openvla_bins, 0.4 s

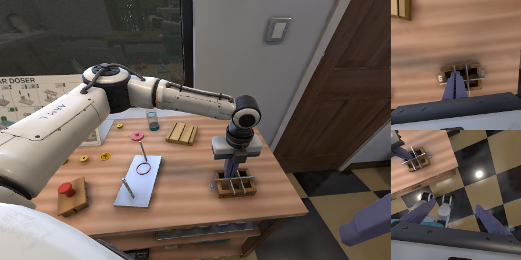R 292 175 205, 0 75 66, 91 27 -31, 128. L 114 154 521, 0 76 66, 100 -6 7, 3. Base. Head 24 41. Camera 498, 0 -76 -66

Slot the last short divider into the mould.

128 128 128 128 128 128 255 128 127 127 128 128 128 39 128 128 128 128 128
